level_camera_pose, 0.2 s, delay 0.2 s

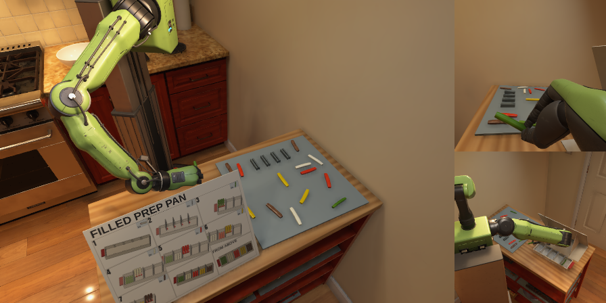R -117 714 616, 30 78 55, 94 -35 0, 0, tips 15 37 124, 16 54 126, 7 45 64, -10 42 57. Base. Camera 830, -1 69 72, 100 1 0
R471678404530578555594465500000t500500500i500500500m500500500r500500500 B500500500

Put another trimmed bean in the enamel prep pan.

R469678405529577558594465500000t502509498i501493498
